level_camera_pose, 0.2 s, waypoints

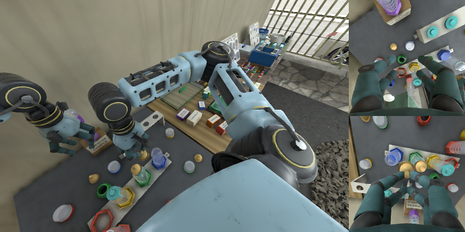R -133 387 181, 1 100 0, -51 1 -86, 6, tips 19 -11 130, 19 11 131, -19 5 130, -19 -5 130. L -319 368 189, 0 100 0, 93 0 37, 43, tips 19 30 131, 19 -29 131, -19 -29 131, -19 29 131. Base. Camera 628, 0 76 65, 100 0 0
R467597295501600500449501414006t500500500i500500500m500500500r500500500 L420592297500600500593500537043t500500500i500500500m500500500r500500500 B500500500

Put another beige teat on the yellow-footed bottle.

R447597273501600500449501414000t500516493i500474486m500479487r500522487 Lr500499500
